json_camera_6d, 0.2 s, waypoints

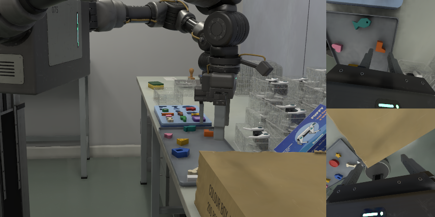R 126 39 958, -2 98 22, -22 21 -95, 110. L 164 43 1589, -2 97 22, 100 3 -3, 42. Camera 452, 2 -98 -22
{"right": {"position": [0.126, 0.039, 0.958], "rotation": [0.976, 0.064, -0.209, -0.218, 0.212, -0.953], "gripper": 0.110}, "left": {"position": [0.164, 0.043, 1.589], "rotation": [0.033, -0.221, 0.975, 0.999, 0.029, -0.027], "gripper": 0.042}}

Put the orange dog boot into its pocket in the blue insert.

{"right": {"position": [0.126, 0.039, 0.958], "rotation": [0.976, 0.064, -0.210, -0.219, 0.212, -0.952], "gripper": 0.110}, "left": {"position": [0.164, 0.047, 1.586], "rotation": [0.034, -0.217, 0.976, 0.999, 0.029, -0.028], "gripper": 0.042}}
